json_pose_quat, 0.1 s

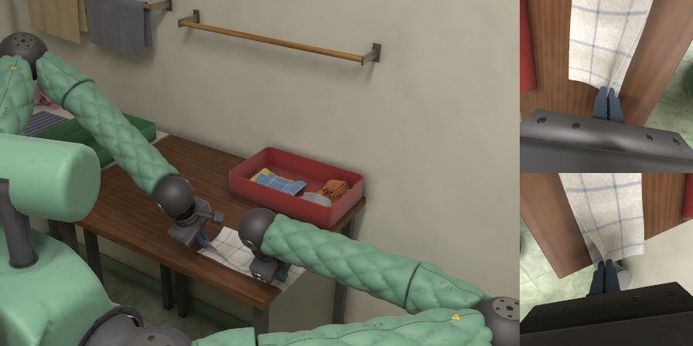R 588 -151 29, 47 0 -88, 88 0 47, 2. L 587 78 30, 47 0 -88, -88 0 -47, 2. Camera -357 -710 903, 73 48 -48, 56 -83 2
{"right": {"position": [0.588, -0.151, 0.029], "rotation": [0.171, 0.686, 0.686, 0.171], "gripper": 0.002}, "left": {"position": [0.587, 0.078, 0.030], "rotation": [0.171, -0.686, 0.686, -0.172], "gripper": 0.002}}

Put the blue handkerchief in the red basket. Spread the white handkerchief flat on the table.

{"right": {"position": [0.588, -0.151, 0.030], "gripper": 0.020}, "left": {"position": [0.587, 0.077, 0.030], "gripper": 0.020}}
